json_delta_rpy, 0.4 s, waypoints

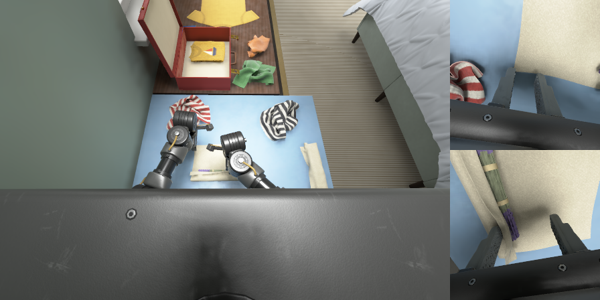R 385 -27 846, 0 0 -100, 100 -1 0, 70. L 480 143 839, 1 0 -100, -100 1 -1, 28. Base. Head 0 66. Camera 110 0 1617, 41 0 -91, 0 -100 0

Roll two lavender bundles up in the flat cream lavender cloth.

{"right": {"position": {"x": 12.6, "y": -0.1, "z": -2.5}, "rotation": {"roll": 0.0, "pitch": 0.0, "yaw": 0.1}}, "base": {"forward": -0.1, "left": 0.0, "turn_left": 0.0}}
